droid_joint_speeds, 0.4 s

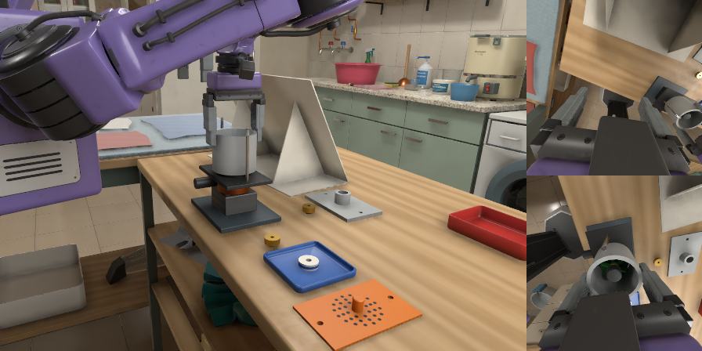R joints 122 43 71 119 -37 -99 25, 408 -118 162, 0 0 -100, 97 -25 0, 87. L joints 155 19 34 95 -3 -89 61, 490 145 259, 0 0 -100, 0 -100 0, 94. Torso joints 671. Base. Camera -65 -711 328, 65 70 -31, 74 -68 2

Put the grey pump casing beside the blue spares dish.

[0.36, -0.06, 0.12, -0.29, 0.63, -0.47, 0.05, 0.18, -0.01, 0.00, 0.00, 0.00, -0.01, 0.01, 0.00, 0.00, 0.003, 0.000, 0.000, 0.000]
